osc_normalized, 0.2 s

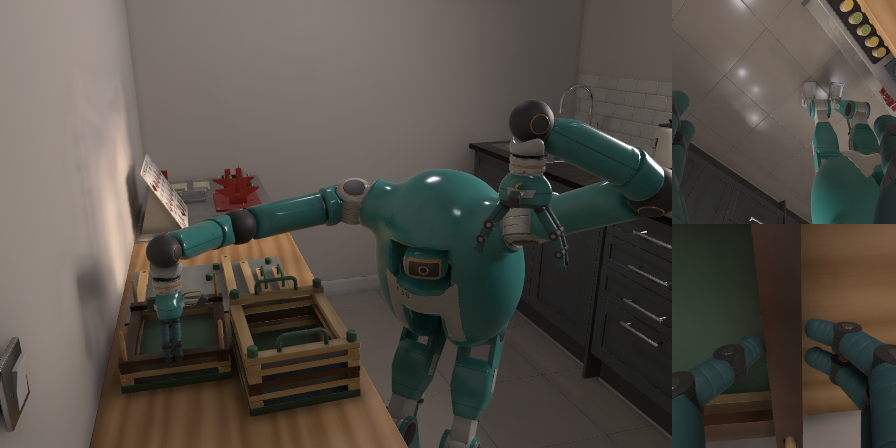R 637 -365 880, 4 3 -100, 69 72 5, 29, tips 0 -24 145, 12 23 146, -12 23 147. L 399 313 1169, 0 0 -100, 0 -100 0, 126, tips 0 75 145, 12 -74 147, -12 -74 147. Base. Camera 1411 587 1552, -79 -53 -31, -55 84 -2

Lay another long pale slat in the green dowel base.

[-0.055, -0.038, 0.155, -0.004, 0.006, 0.000, 0.48, 0.000, -0.008, 0.000, 0.000, 0.000, 0.000, 0.000, 0.000, 0.000, 0.000, 0.000, 0.000, 0.000, 0.000, 0.000, -1.00, 0.000, 0.000, 0.000, 0.000, 0.000, 0.000, 0.000, 0.000, 0.000, 0.000, 0.000, 0.000]
